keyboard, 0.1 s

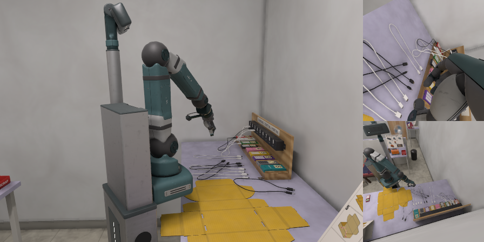R 160 341 1265, 34 94 -7, 19 0 98, 16, tips 17 25 106, 17 69 108, 6 43 74. Base. Camera 580, -1 20 98, 100 3 0

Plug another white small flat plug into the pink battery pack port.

> x1 B 1 0 0.2
